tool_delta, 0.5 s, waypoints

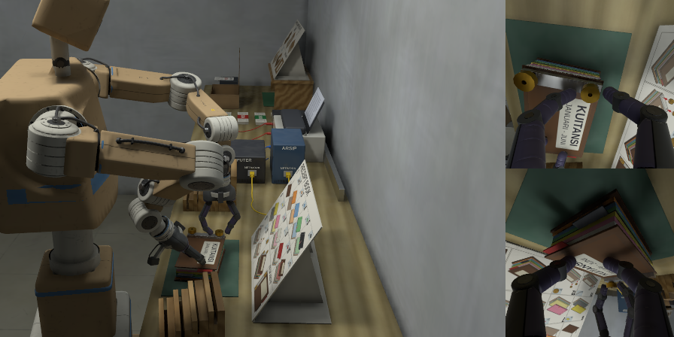R -135 795 1324, 46 76 45, -70 0 71, 33, tips 0 -25 146, 0 24 146. L -79 782 1458, -1 100 0, 99 1 16, 33, tips 0 25 146, 0 -25 146. Base. Camera 859, 1 37 93, 100 -2 0

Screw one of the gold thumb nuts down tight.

R504500502500501499491t500499500i500500500 L499501500500500375501t500501500i500500500 B500500500
